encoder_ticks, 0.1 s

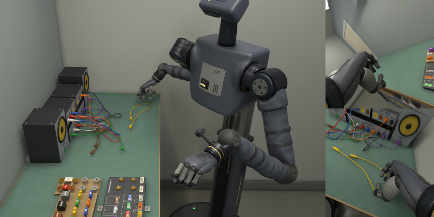R joints -49 6 80 90 89 -71 -40, 4 -590 49, 22 27 -94, 77 -63 0, 10, tips 18 29 106, 17 65 108, 6 44 74, -10 40 66, -22 39 59. L joints 2 27 -2 134 8 -62 23, 527 259 264, 58 0 -82, -82 0 -58, 9, tips 18 -30 106, 18 -65 108, 7 -43 74, -10 -40 66, -21 -39 59. Torso joints 832. Base. Camera 1036 760 929, -57 -66 -48, -76 64 2
1487,2120,2959,3076,3057,1244,1589,10,18,29,106,17,65,108,6,44,74,-10,40,66,-22,39,59,2073,2359,2020,3575,2134,1339,2312,9,18,-30,106,18,-65,108,7,-43,74,-10,-40,66,-21,-39,59,832,0,0,2048

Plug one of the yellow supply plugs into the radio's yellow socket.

1512,2065,2913,3213,2979,1296,1722,10,18,29,106,17,64,107,6,44,74,-10,41,65,-21,39,59,2073,2359,2020,3575,2135,1339,2312,9,18,-30,106,17,-64,107,7,-44,74,-10,-40,66,-21,-39,59,832,0,0,2048
